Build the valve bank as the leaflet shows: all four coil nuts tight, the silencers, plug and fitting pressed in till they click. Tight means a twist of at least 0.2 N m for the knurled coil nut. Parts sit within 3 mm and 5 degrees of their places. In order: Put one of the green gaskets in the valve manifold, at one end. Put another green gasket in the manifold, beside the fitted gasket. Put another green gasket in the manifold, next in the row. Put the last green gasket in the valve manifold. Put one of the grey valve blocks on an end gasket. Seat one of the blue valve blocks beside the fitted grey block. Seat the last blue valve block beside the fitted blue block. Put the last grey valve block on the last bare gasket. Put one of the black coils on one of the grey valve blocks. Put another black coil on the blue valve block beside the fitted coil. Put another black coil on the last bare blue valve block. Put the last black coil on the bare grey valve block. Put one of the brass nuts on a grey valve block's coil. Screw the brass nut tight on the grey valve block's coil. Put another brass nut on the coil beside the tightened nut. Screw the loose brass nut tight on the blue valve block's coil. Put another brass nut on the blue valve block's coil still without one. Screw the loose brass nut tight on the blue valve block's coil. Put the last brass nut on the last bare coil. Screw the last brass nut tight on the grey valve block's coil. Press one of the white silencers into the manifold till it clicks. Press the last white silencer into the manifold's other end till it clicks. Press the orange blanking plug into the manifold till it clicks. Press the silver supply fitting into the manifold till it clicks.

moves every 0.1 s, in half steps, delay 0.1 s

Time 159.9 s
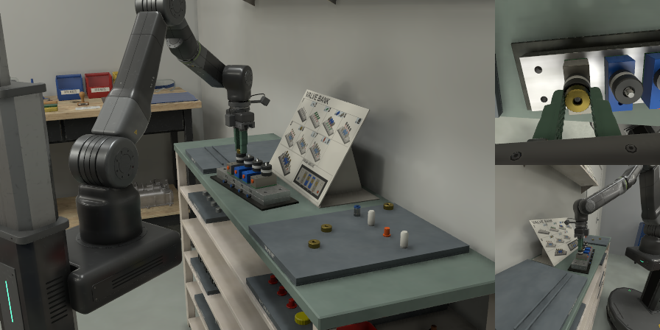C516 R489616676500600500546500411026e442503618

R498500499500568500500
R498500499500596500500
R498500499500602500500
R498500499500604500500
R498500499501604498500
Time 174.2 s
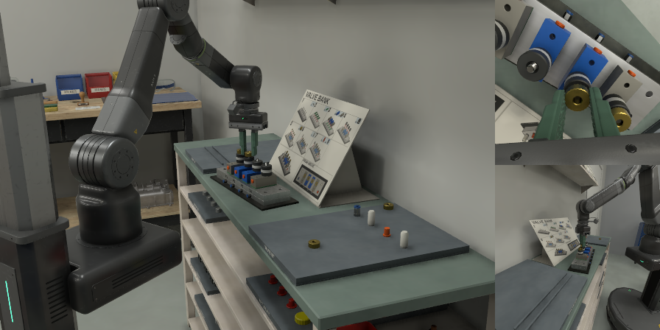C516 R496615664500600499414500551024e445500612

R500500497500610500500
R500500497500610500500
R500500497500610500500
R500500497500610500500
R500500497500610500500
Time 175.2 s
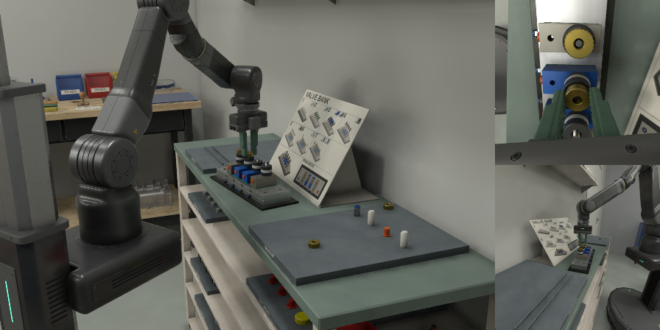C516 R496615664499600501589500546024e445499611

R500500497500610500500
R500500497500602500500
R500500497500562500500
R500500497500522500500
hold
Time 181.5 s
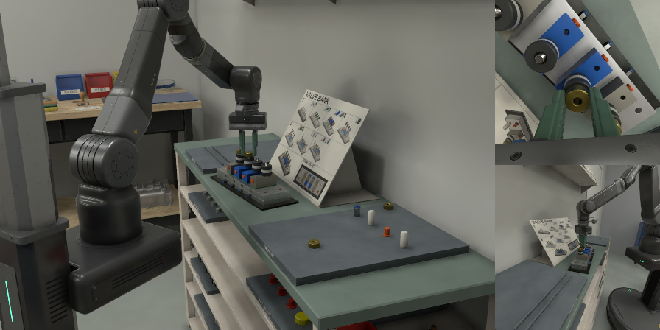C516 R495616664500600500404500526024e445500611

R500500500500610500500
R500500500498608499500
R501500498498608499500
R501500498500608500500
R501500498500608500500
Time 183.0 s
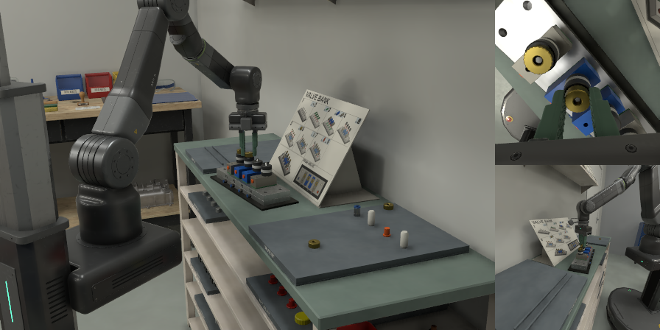C516 R496616664500600500597500475024e445500611

hold
hold
R500498497500500500512
hold
hold
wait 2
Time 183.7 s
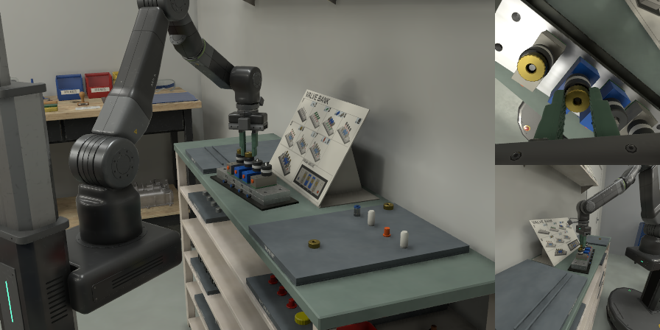C516 R496616664500600500594500467034e445500611

hold
R498500499500474500500
R498500499500430500500
R498498499500402500500
R498498499500394500500
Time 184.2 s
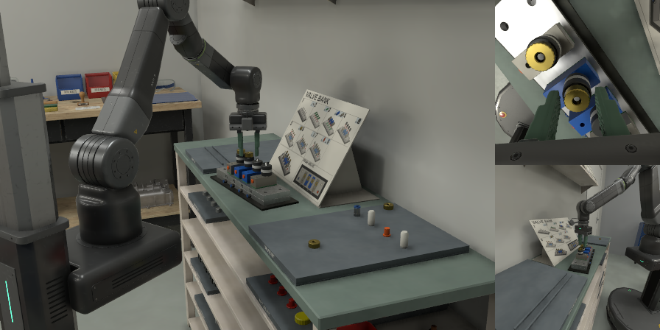C516 R496616664500600500600500501036e445500611

R498498499500392500500
R500500497500390500500
R500500497500390500500
R498498499500392500500
R498498499500392500500
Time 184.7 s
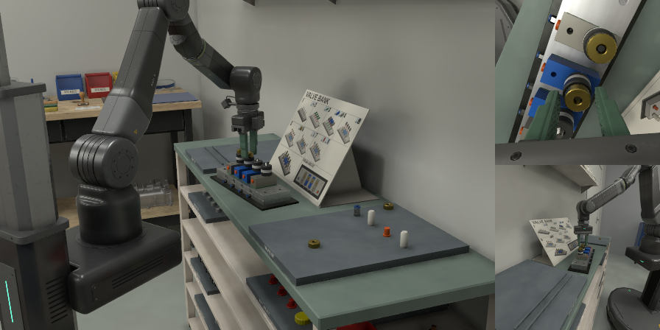C516 R496616664500600500549500587036e445500611

R498498499500392500500
R500498497500392500500
R500498497500392500500
R498500499500392500500
R498500499500392500500
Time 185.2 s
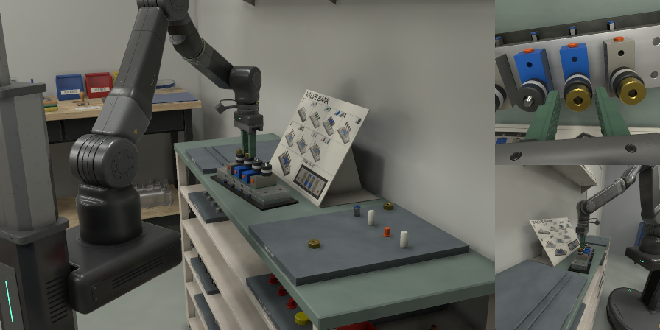C516 R496616664500600500449500586036e445500611

R498498499500390500500
R500498497500390500500
R498498499500392500500
R498498499500392500500
R500498500500392500500
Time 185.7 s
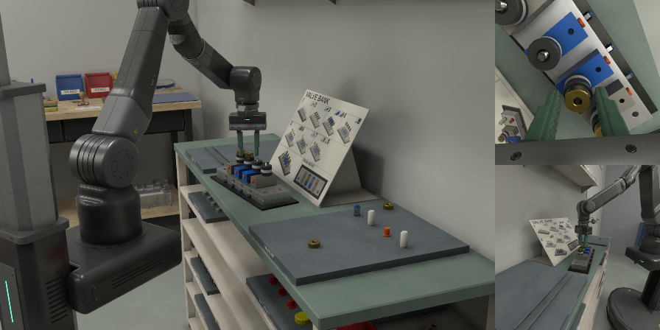C516 R495616664500600500400500499036e445500611

R501500498500392500500
R500500497500392500500
R498498499500392500500
R498498499500392500500
R498498499500390500500
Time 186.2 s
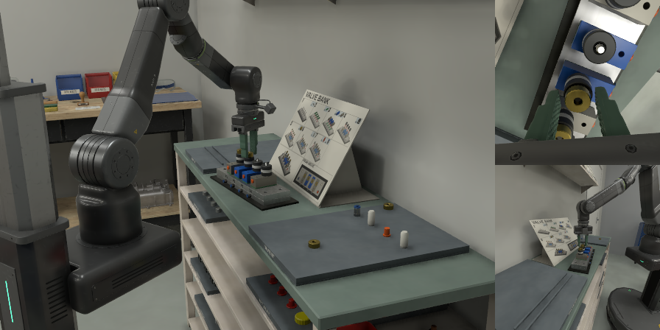C516 R496616664500600500451500413036e445500611

R498498499500390500500
R498498499500392500500
R500500497500418500500
R500500497500462500500
R500498497500490500500
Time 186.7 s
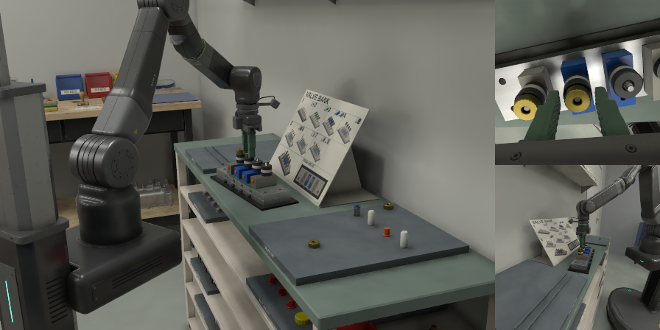C516 R496616664500600499537500407036e445500612

R498498499
hold
hold
R498498499502500501464
hold
hold
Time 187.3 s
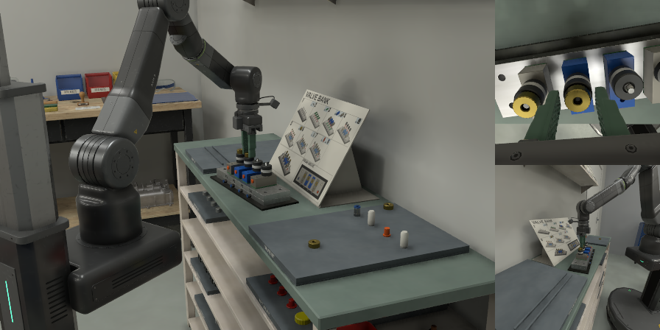C516 R495616664499600500539500408035e445500612

hold
R500498497500508500500
R500498497498548499500
R500500497498588499500
R500500497500604500500
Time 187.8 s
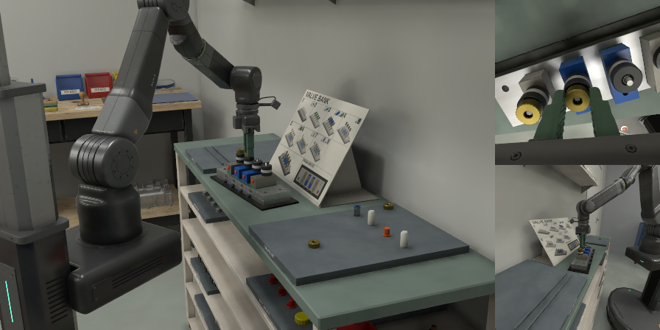C516 R495616664500600500515500401024e445500611

R500500497500608500500
R500500497500610500500
R500500497500610500500
R500500497498608499500
R500500497498608499500
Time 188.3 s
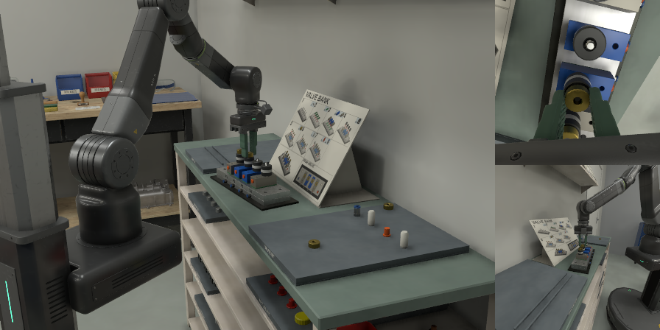C516 R495616664500600500422500438024e445500611

R500498497500608500500
R500500497500608500500
R500500497500610500500
R500500497500610500500
R500500497500608500500
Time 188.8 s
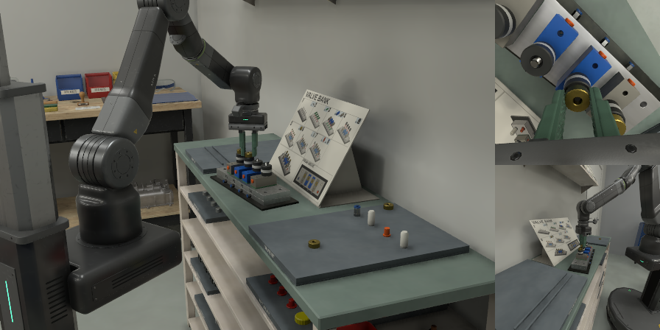C516 R495616664500600500407500537024e445500611

R500500497500608500500
R500500497500608500500
R500500497500608500500
R500500497500608500500
R500500497500610500500
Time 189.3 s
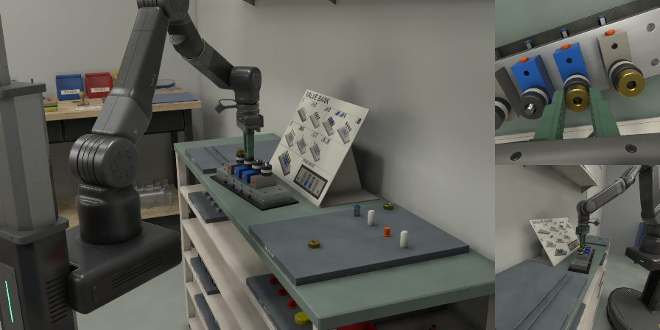C516 R496616664500600500485500599024e445500611

R500500497500610500500
R500500497500608500500
R500498497500608500500
R500500497500608500500
R500500497500608500500
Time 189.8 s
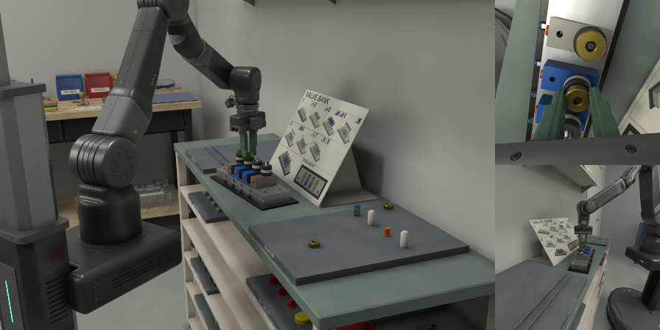C516 R496616664500600500578500562024e445500611

R500500497500610500500
R500500497500610500500
R500500497500600500500
R500498497500562500500
hold
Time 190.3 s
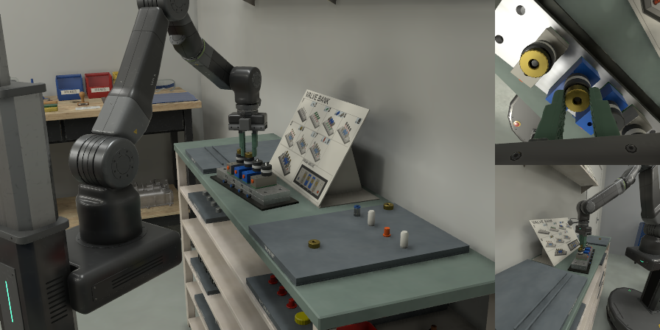C516 R495616664500600500596500470024e445500611

hold
R500498497500500500500
R500498497500500500512
hold
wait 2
R500500500500492500500
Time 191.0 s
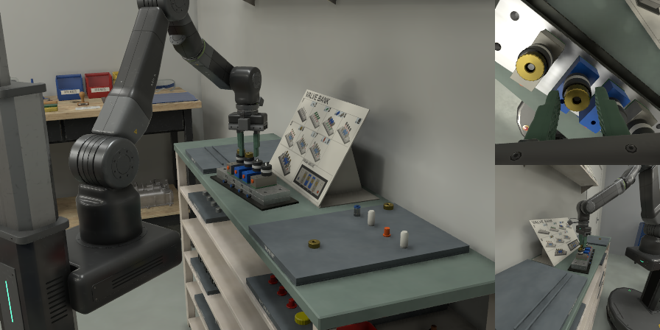C516 R496616664500600500594500467036e445500611

R500500500500454500500
R498498499500412500500
R498498499500394500500
R498498499500392500500
R498498499500392500500
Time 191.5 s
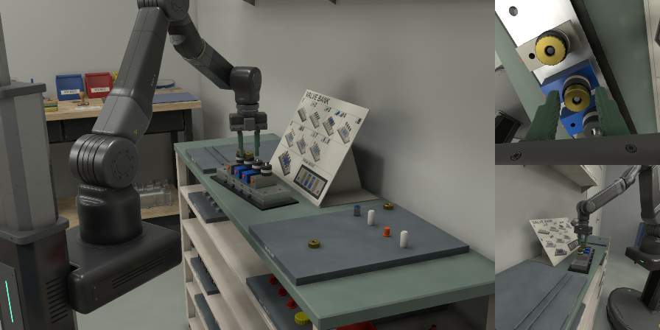C516 R496616664500600500598500522036e445500612

R498498499500392500500
R498500499500392500500
R500500497499390502500
R500498497499390502500
R498498499502392501500
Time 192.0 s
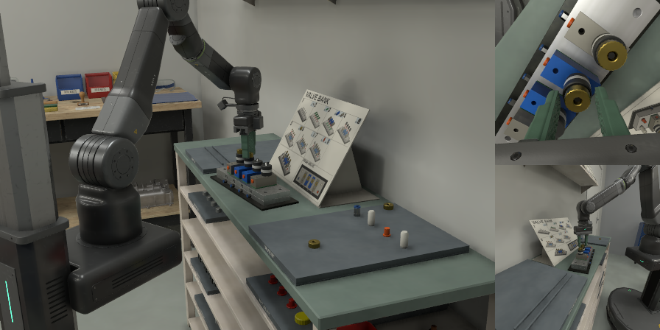C516 R496616664500600500530500596036e445500612

R498498499502392501500
R500498497500392500500
R498500499500392500500
R498500499500392500500
R498498499500392500500
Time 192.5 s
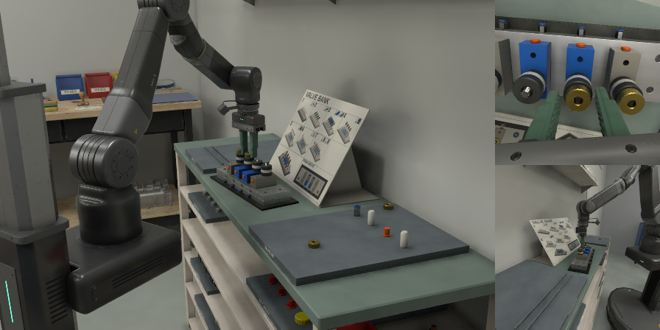C516 R496616664500600500432500573036e445500612

R498498499500390500500
R498498499500390500500
R500498497500392500500
R500498497500392500500
R500500497500392500500
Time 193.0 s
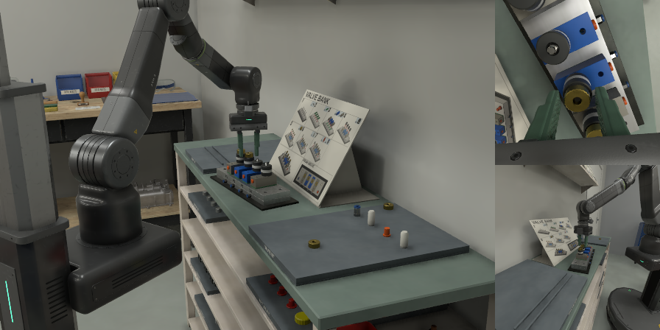C516 R495616664500600500403500478036e445500612

R498500499502392501500
R498498499502392501500
R500498500501392498500
R500498500501392498500
R498498499500390500500
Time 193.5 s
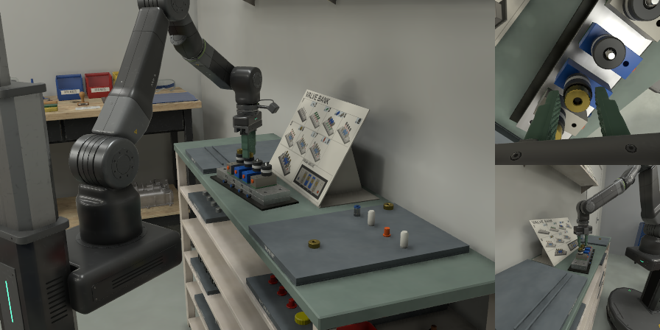C516 R496616664500600500470500404036e445500612

R500498497500398500500
R500500497500438500500
R500500497500480500500
R498498499
hold
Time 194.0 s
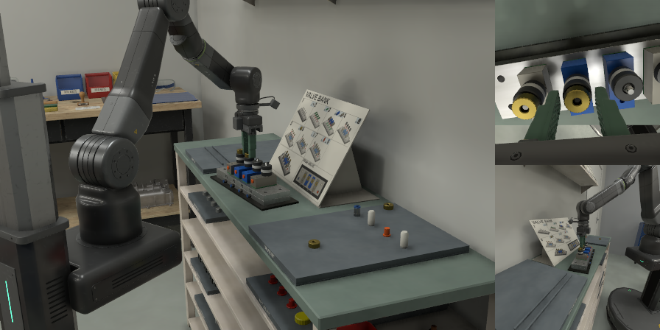C516 R496616664500600500539500408036e445500612

hold
hold
R500500497500500500464
hold
R498498499
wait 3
R500498497500524500500
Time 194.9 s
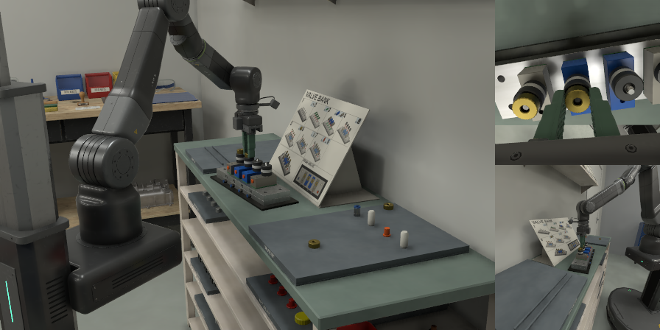C516 R496616664500600500539500408024e445500612

R500498497500566500500
R498498499500596500500
R498498499500604500500
R498498499501604498500
R498498499501604498500
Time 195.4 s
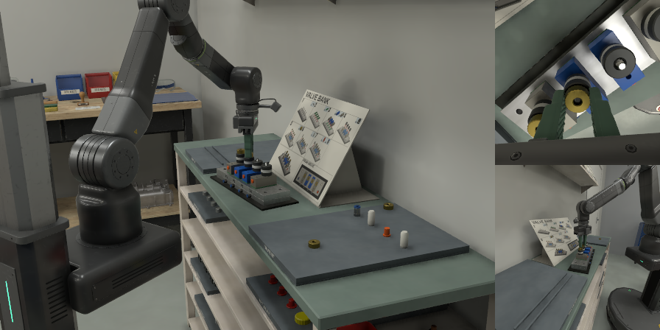C516 R496616664500600500476500403024e445500612

R498498499500604500500
R498498499500604500500
R498498499500604500500
R498498499500604500500
R498498499500604500500
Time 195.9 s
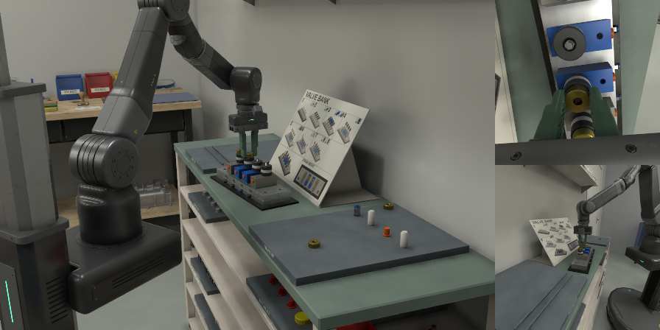C516 R496616664500600500405500468024e445500612

R498498499500604500500
R498498499500604500500
R500498500500604500500
R501498498500604500500
R501498498500604500500
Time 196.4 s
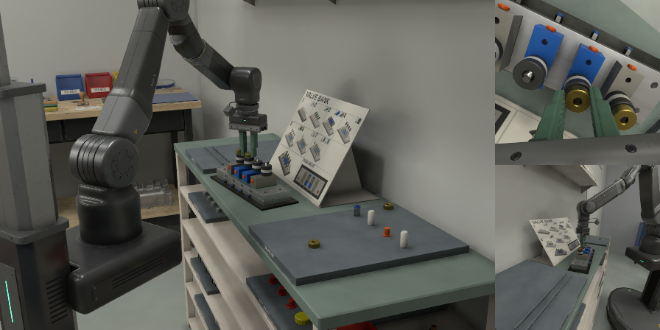C516 R495616664500600500422500563024e445500612

R501498498500604500500
R501498498500604500500
R500498497500596500500
R500498497500582500500
R500498497500572500500
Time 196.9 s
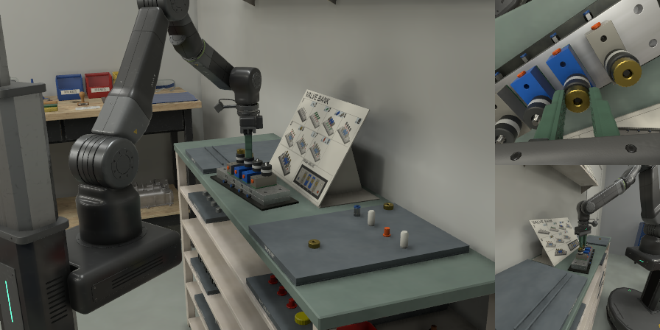C516 R495616664500600501508499600024e445500612

R500498497500570500500
R500498497500482500500
hold
hold
hold
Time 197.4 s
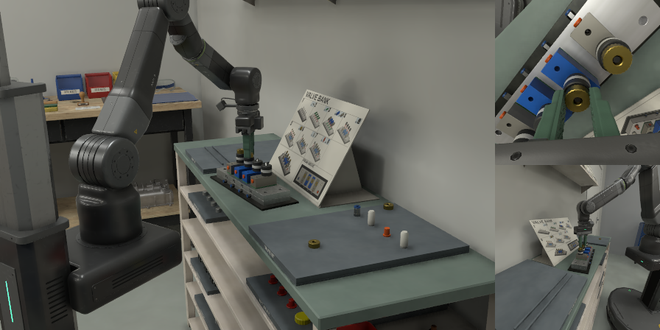C516 R496616664500600500528500596024e445500611

hold
R498498499500522500500
R498498499500546500500
R498498499500556500500
R498498499500558500500
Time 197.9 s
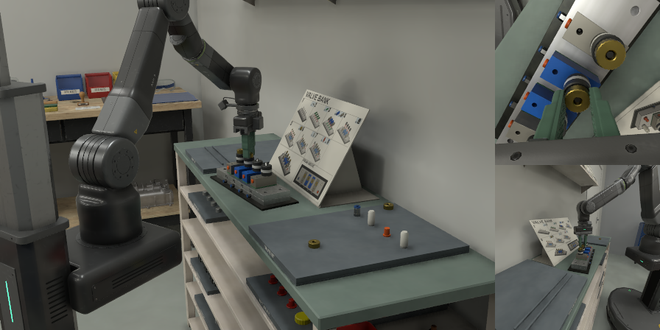C516 R495616664500600500547500588024e445500612

R500498497500558500500
R500498497501556498500
R500498497501556498500
R498498499500552500500
R498498499500532500500
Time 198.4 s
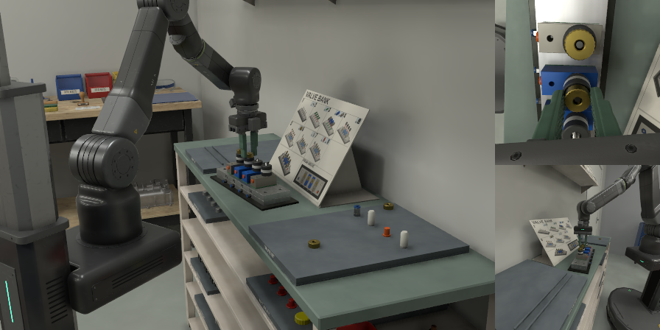C516 R496616664501600501585499552026e445500611

R498498499500512500500
hold
hold
R498498499500514500500
R498498499500530500500
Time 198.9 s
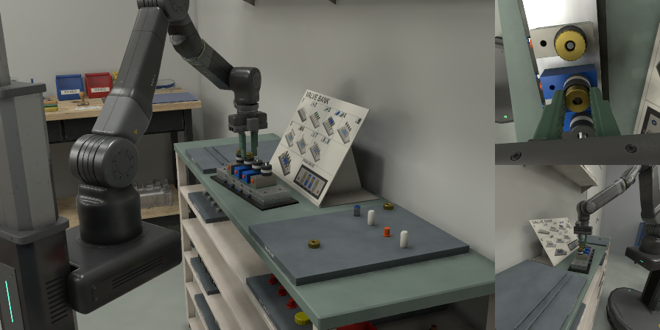C516 R495616664500600500591499542025e445500612

R500500497500536500500
R500500497500536500500
R498498499500494500500
R498498499500478500500
hold
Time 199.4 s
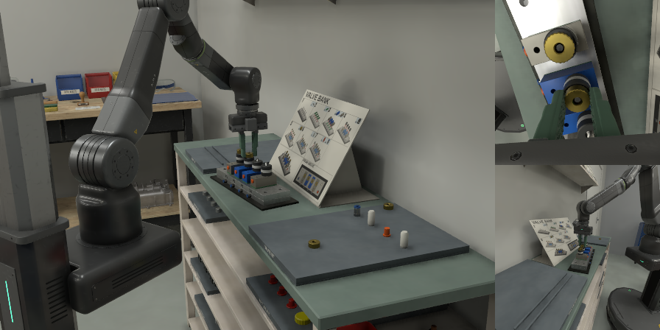C516 R495616664500600500596500529024e445500612

hold
hold
R498498499500498500515
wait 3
R500492497
R503466487500496500500
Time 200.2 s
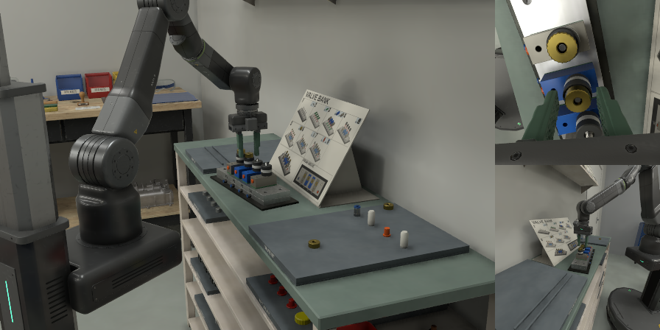C516 R495616664500600500595500530039e445500612

R507444469500488500500
R518456437500476500500
R525482409500464500500
R529500397500460500500
R529510395500458500500
